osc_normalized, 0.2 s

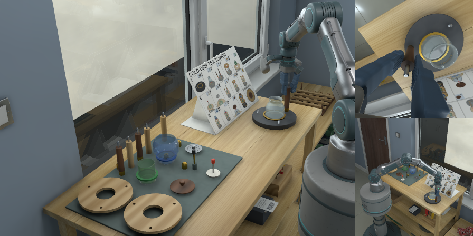R 462 -525 121, -1 0 -100, 63 77 0, 23. Base. Camera -190 1222 946, 52 -72 -46, -82 -57 -4

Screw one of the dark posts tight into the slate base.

[0.017, -0.025, -0.001, -0.004, 0.006, -0.680, 1.00, 0.000, 0.000, 0.000]
